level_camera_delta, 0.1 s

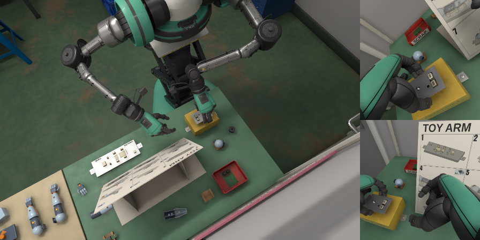R -95 917 387, 58 76 31, 48 0 -88, 26, tips 15 18 124, 15 76 125, 6 43 74, -10 40 66, -21 39 59. L 45 985 457, 3 100 -1, -48 2 88, 51, tips 15 -12 125, 24 -78 125, 6 -78 126, -10 -43 56, -22 -42 51. Base. Camera 1070, -5 91 40, 100 6 0

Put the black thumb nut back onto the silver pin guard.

R500500500500500500499t500500500i500500500m500500500r500500500l500500500 L499506500500500500485t500488499i499506500m500506499r500501501l501500500 B500500500
